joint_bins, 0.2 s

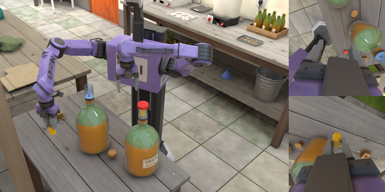R joints 113 24 59 66 -33 -96 55, 620 -178 910, 0 0 -100, 13 -99 0, 27. L joints 141 39 72 114 96 110 -106, 371 105 1064, 0 1 -100, 65 -76 -1, 75. Torso joints 652. Base. Camera 1377 659 1808, -75 -34 -57, -43 90 2

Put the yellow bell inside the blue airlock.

144 126 133 130 145 107 141 60 117 113 134 140 134 104 162 203 128 128 128 128
